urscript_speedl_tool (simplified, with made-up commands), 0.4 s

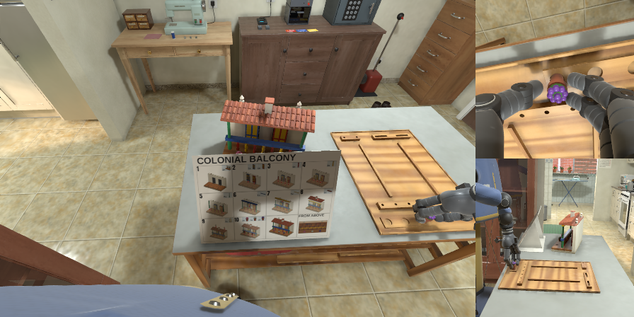R 634 653 309, 3 99 15, -98 0 20, 31, tips 0 -28 176, 15 26 178, -15 26 178. Base. Camera 1480, 0 76 65, 100 1 0

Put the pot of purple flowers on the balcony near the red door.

speedl(in_tool([0.000, 0.000, 0.000, 0.00, 0.00, 0.00]), a=5)
rq_move(227)
set_thumb([0.000, 0.013, 0.001])
set_index([0.000, -0.025, 0.001])
set_middle([0.000, -0.023, 0.001])
set_base([0.000, 0.000, 0.000])
